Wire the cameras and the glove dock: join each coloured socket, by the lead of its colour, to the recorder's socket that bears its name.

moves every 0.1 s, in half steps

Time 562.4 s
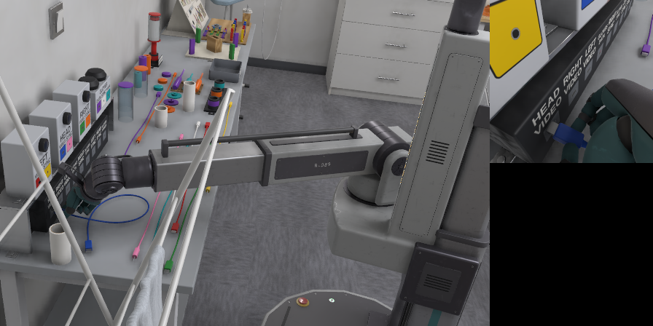C529 R406711545444581480493519598000t516536605i519559602m507532570r492529564l483531557e463668536

hold
hold
R494498501
R500498500
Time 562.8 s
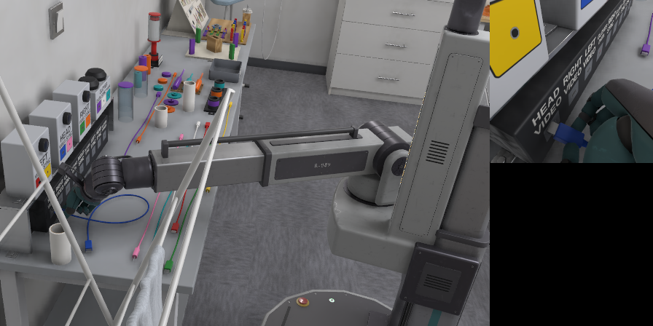C529 R406711545444580481494519598000t516536605i519559602m507532570r492529563l483531556e463668536

R498498500508498497500
R496500501514500498500
R496500501518500497500
R494500501518500497500
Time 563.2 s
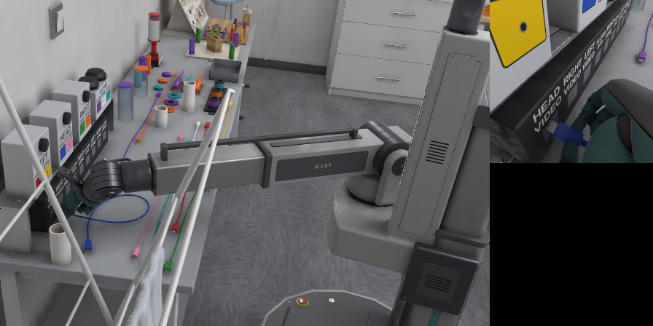C529 R407711545445582487494511599000t517536605i519559603m507532570r492529563l483531556e463669533

R490500502512500498500
R486500502
R486500502
hold
